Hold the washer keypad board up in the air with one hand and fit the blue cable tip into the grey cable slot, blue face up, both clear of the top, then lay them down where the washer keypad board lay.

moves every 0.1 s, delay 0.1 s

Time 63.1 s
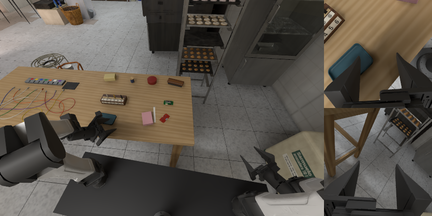C553 R602654303471547583586475544075 L431655339547575547566506425075

hold
L502495502500504503500
L506487505501509508500
L508481507502515514500
L511479507502519517500
L512485505501520519500
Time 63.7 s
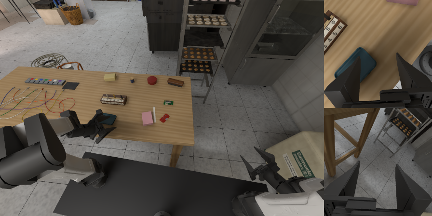C553 R602654303471547583586475544075 L432650342546576546558513420075

L513493503500521519500
R499493506500496497500 L513500503500521520500
R499483515500490492500 L512505504500521520500
R497472525500485487500 L512507505501522521500
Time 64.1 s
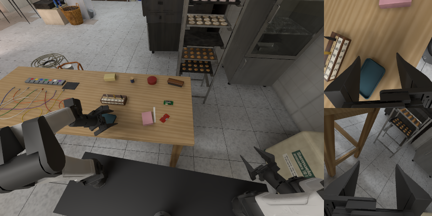C553 R602654303470548583585474545075 L437646345541582540538525411075

R494467531500482485500 L511507506502522521500
R489472534499482486500 L511506507503522521500
R487482535499482486500 L510506508504521521460
R485493537499483486500 L510505509504521521460
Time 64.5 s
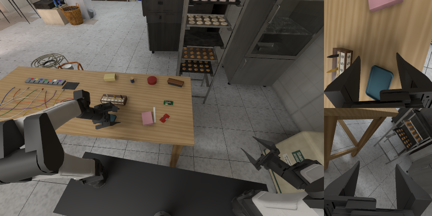C553 R601643313463550578568458560075 L442647348534587535512533406075

R484500540501483484500 L511505509505522521460
R482503543503483483500 L511504510505522521478
R480504546506483481460 L511504510505522520500
R477503549508483481460 L512504510505522520500
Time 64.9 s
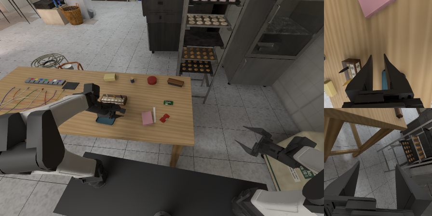C553 R594642325454554570548449571075 L447647352526590534486538409024

R473502551510483481460 L512504510506522520500
R468502552512484481469 L513504510506522521500
R462501552513484482500 L514504511507522521500
R456500552515484483500 L515503512507522521500
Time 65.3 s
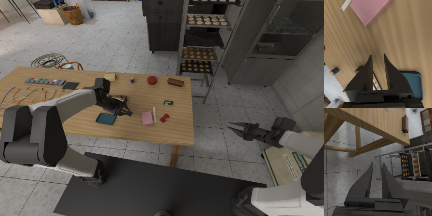C553 R583642338449556565523436573017 L453647355518592535460539417024

R451500552516485484500 L515502512508522520500
R446499550517485486500 L516501513509521520500
R442499547518486487500 L518501514509521520500
R438498544519487489500 L520500515510521520500
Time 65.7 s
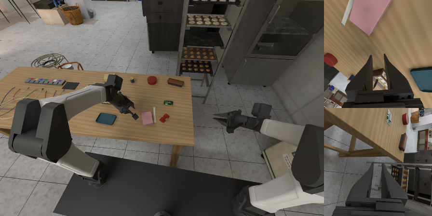C553 R567643351444555562500425567017 L460648357510592538437535430024

R435497540519487490500 L521500515510522520500
R433497536519488492500 L522500514511522520500
R431496532519489493500 L524500514511522520500
R429496526519489495500 L525499514512521520500
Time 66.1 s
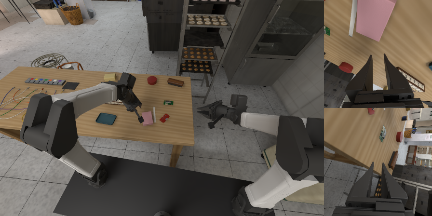C553 R546643360438551559482417552017 L468648360504590544419528449024

R428495522519490497500 L527498514512521519500
R430496518518491498500 L528498513513520519500
R434499514518492499500 L530498511513520519500
R446501511516494500500 L530502509513520519500
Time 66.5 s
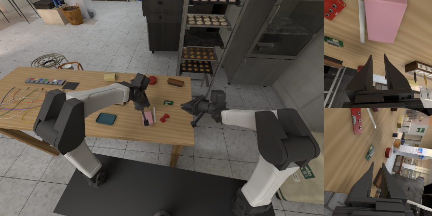C553 R523644364431545557472411537017 L478648362500586552406518470024

R463501510513496500500 L530507508513518518500
R478498509 L524510507511515515500
R490496508 L517509508510511512500
L509504509
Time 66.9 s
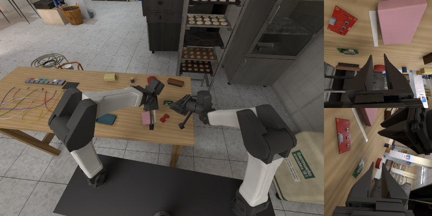C553 R511646365428540557470408526017 L487651361497581559401505489024

L504501508
hold
hold
L499502504502500501495
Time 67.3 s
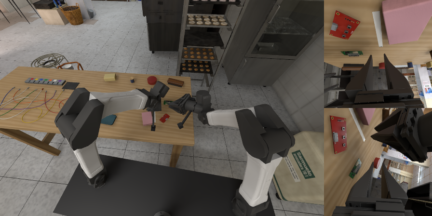C553 R510645366428538558470408525017 L489651363496577563400501493024

L498509503501499501500
L498517502500499501500
L497522501500498500500
L498523502500498500500
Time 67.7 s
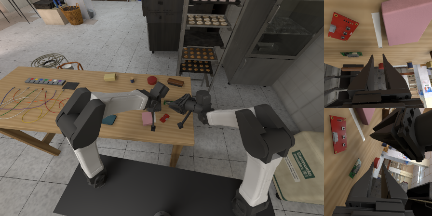C553 R510645366428538558470408525017 L488654363495578563400500493019

L500518503501498499500
L501512505
L502506505502498498500
hold
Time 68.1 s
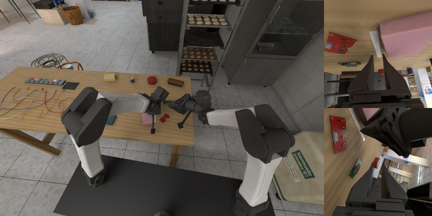C553 R510645366428538558470408524017 L488660362494579562400499492019

hold
hold
L500505503501499500500
L499508504501500500500
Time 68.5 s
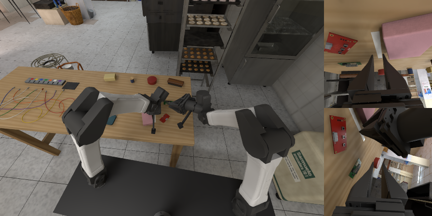C553 R510645366428538558470408524017 L488660363495578562400500492019

L498509504
L498507504501501501500
L500504504501501500500
hold
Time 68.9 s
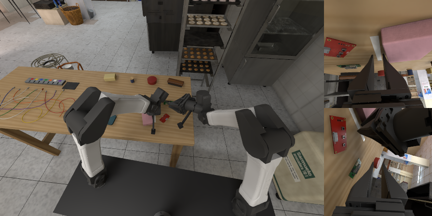C553 R510645366428538558470408524017 L488662363494578562400499492019

hold
L500503503501500500496
hold
hold
hold
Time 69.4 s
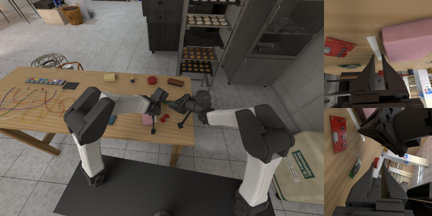C553 R510645366428538558470408524017 L488662363495578562400500492015

hold
hold
hold
L499504503501500500496
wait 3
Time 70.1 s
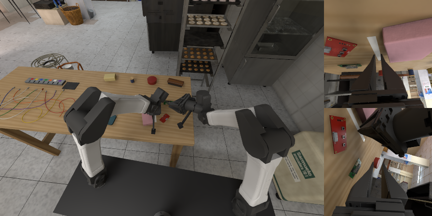C553 R510645366428538558470408524017 L488662363495578562400500492011

hold
hold
hold
hold
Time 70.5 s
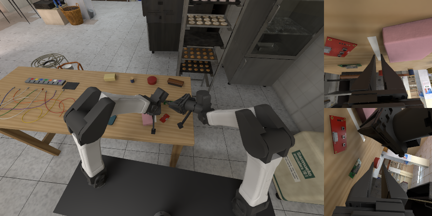C553 R510645366428538558470408524017 L488662364495578562400500492011

L498497502
L498490502
L498482502
L497475500
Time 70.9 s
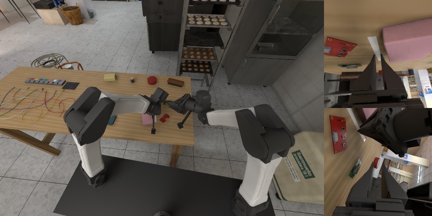C553 R510645366428538558470408524017 L488661364495578563400500492011

L494475496
L488480492
L481488489498500503500
L477494488
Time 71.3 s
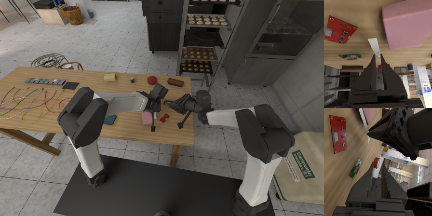C553 R510645366428538558470408524017 L487654364496577564400502492011

L477502488
L482506490
L489506493
hold
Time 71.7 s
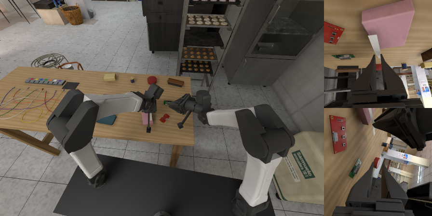C553 R510645366428538558470408524017 L481654360493578562400499491011

hold
hold
hold
L502498502
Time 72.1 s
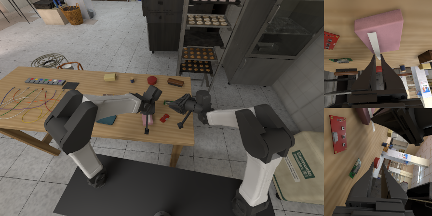C553 R510645366428538558470408524017 L480655360493578562400498491011

hold
hold
hold
hold
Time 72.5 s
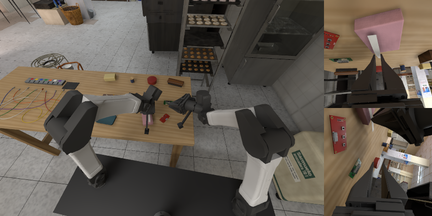C553 R510645366428538558470408524017 L480655360493578562400498491011

L502502502
L503505502
L503506502
L503506502500501499500
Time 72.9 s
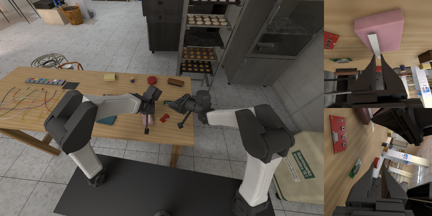C553 R510645366428538558470408524017 L480656360493578562400498491011

L503504502
hold
hold
hold
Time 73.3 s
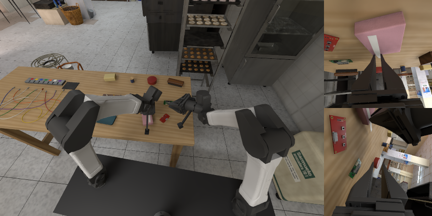C553 R510645366428538558470408524017 L480657360493578562400498491011

hold
L502500502500501499507
hold
hold
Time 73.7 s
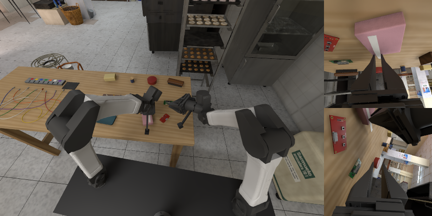C553 R510645366428538558470408524017 L480657360493578562400498491018

hold
hold
L503496502
L503488502
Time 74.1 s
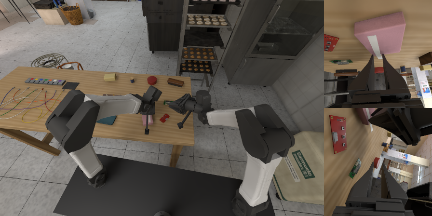C553 R510645366428538558470408524017 L480657360493578562400499491018

R494504505500501500500 L500476502
R485512507499501500500 L494463499
R476519510497502500500 L485458497499501501500
R470523512496503500500 L475461494
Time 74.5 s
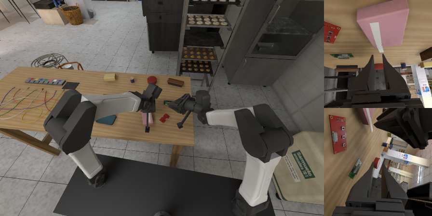C553 R508647367428539557470408525017 L481649362495577564400501491018

R468523513496503499500 L471473491
R468524515496504499500 L475484490
R470524514495504499500 L483492491
R472525513495504499500
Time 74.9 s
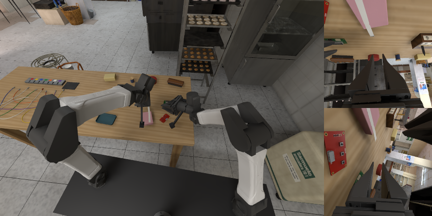C553 R498653370428541556469409528017 L473640362494576564400500490018

R478522510494504499500
R485517507
R492512504
hold
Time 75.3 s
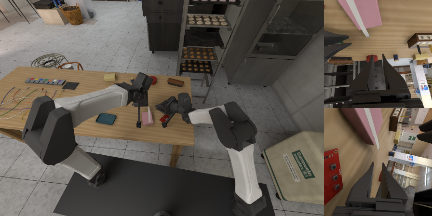C553 R491658372429543556470410531017 L472639361494577563400499491018

hold
hold
R500505501
R494507500497500499500
R486509499496499498500
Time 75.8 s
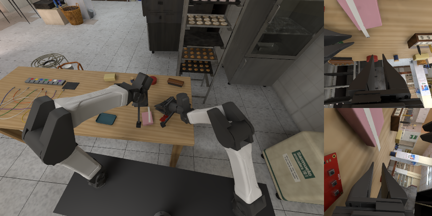C553 R490659373430544556470410532017 L472639361494578563400499491018

R480511498495497497500
R477513496494496496500
R479514496493496495500
R482516495493497495500
